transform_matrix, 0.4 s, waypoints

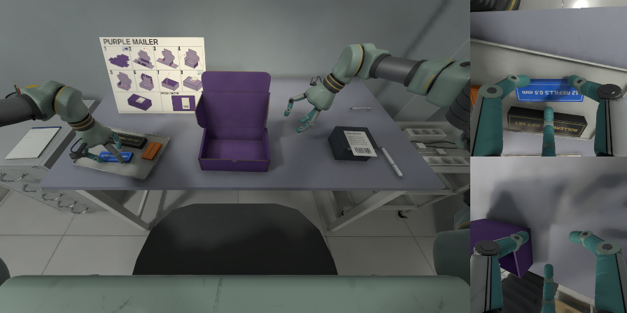R 597 -231 848, 0 42 -91, -50 -79 -36, 74, tips 0 -45 147, 39 23 146, -39 22 147. L 488 450 778, 0 0 -100, -47 88 0, 70, tips 0 43 147, 37 -21 146, -37 -21 147. Base. Head 0 53. Camera 100 1 1289, 60 0 -80, 0 -100 0
right matrix: 0.866 -0.500 0.000 0.597 -0.454 -0.785 0.421 -0.231 -0.211 -0.364 -0.907 0.848; gripper: 0.074; thumb: 0.000 -0.045 0.147; index: 0.039 0.023 0.146; middle: -0.039 0.022 0.147
left matrix: -0.883 -0.470 -0.004 0.488 -0.470 0.883 -0.002 0.450 0.004 0.000 -1.000 0.778; gripper: 0.070; thumb: 0.000 0.043 0.147; index: 0.037 -0.021 0.146; middle: -0.037 -0.021 0.147
base: 0.000 0.000 0.000
head: 0.000 0.925

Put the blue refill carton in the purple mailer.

right matrix: 0.866 -0.500 -0.001 0.597 -0.453 -0.785 0.422 -0.230 -0.212 -0.365 -0.907 0.848; thumb: 0.000 -0.044 0.147; index: 0.039 0.023 0.147; middle: -0.038 0.022 0.147
left matrix: -0.883 -0.470 -0.002 0.484 -0.470 0.883 -0.002 0.450 0.003 -0.001 -1.000 0.769; middle: -0.038 -0.021 0.146
